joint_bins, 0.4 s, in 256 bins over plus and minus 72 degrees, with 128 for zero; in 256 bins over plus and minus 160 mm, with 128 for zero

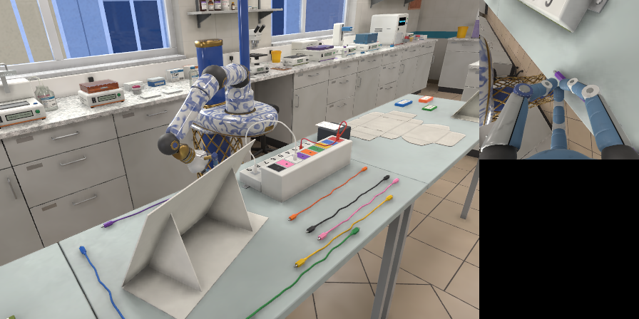R joints 54 75 -22 57 36 98 11, 321 -365 33, 0 72 -69, -1 -69 -72, 3, tips 0 -12 147, 8 5 147, -7 4 147. Torso joints 582. Base. Camera 1217 -991 593, -69 58 -42, 66 75 -4

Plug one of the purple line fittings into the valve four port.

116 112 121 157 129 99 122 5 128 128 128 128 128 128 128 128 128 129 128 128 128
